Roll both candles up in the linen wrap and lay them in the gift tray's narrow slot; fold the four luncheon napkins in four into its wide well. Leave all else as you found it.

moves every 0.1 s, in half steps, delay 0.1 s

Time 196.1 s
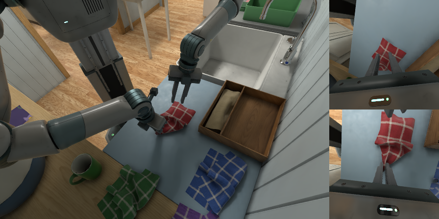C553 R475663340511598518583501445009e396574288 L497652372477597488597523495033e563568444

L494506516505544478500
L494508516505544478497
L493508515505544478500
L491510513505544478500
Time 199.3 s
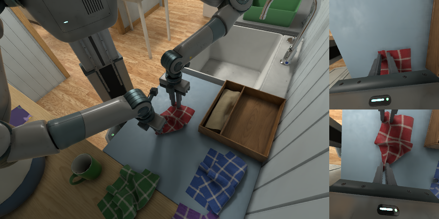C553 R475663340511598518583501445009e396574288 L495667377500600500583500445021e558576428

hold
L499502502500500500495
hold
L499502502500500500496
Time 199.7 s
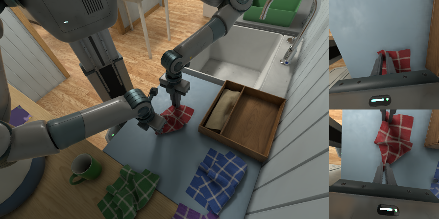C553 R475663340511598518583500445009e396574288 L496667377500600500583500445012e558576429

hold
L499502502500500500497
hold
hold
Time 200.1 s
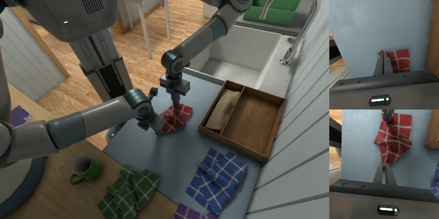C553 R475663340511598518583501445009e396574288 L496667377500600500583500445002e558576429

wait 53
L497500503
L497492503
L499478504
L502458507
L503444508
L502454507
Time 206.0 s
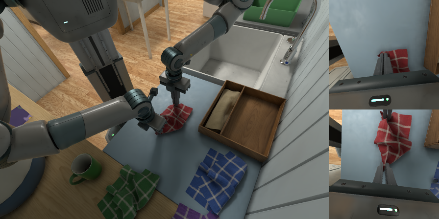C553 R475663340511598518583501445009e396574288 L496662378500600500583500445002e560573430

hold
hold
hold
hold
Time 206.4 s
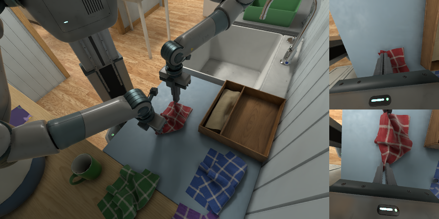C553 R475663340511598518583501445009e396574288 L496659378500600500583500445002e560572430

hold
R495470503493500505500 L502474507
R492444506488500508500 L502450513
R489420509482500511500 L504432517
R488416511480500514500 L501426520
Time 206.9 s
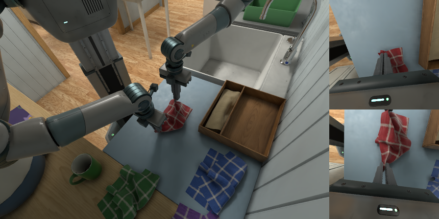C553 R474656340508599512583500444009e399569287 L497653380500600500583500445002e562569432

R485414511480500514500 L501424520
R482414508480500514500 L500424518
R478414510 L497422519e514454499
R477412512 L491420519
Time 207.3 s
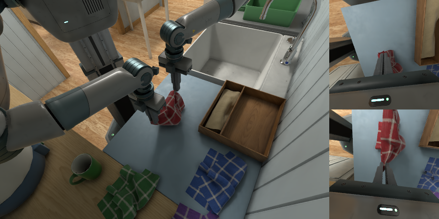C553 R472641342501600501583500444009e408559287 L498640383500600500583500445002e565562433

R474412515 L490430518
R473416516 L491456511503500500500
R478440513 L495480506
hold
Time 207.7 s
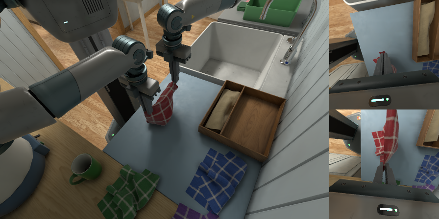C553 R468628344500600500583500444009e408552285 L497631385500600500583500445002e566557432

R496490502499500502500
hold
hold
hold
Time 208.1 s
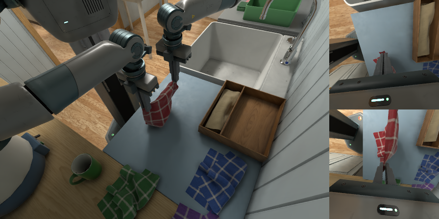C553 R468627344499600500583500444009e408551285 L497631385500600501583501445002e566557432

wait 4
R480484480 L483478483
R464470459501500498500 L471456467
R449458443 L457440455
R443458440501500498500 L451436453
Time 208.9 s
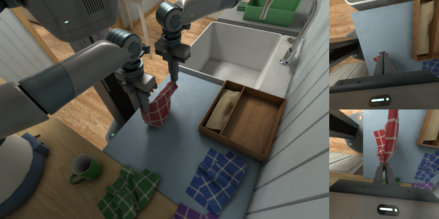C553 R465624341500600500583500445009e401548281 L494627382500600501583501445002e565556424

R445456447 L447438457
R446454456e433458474 L448440463
R445452463 L447444470
R444452467 L441446473
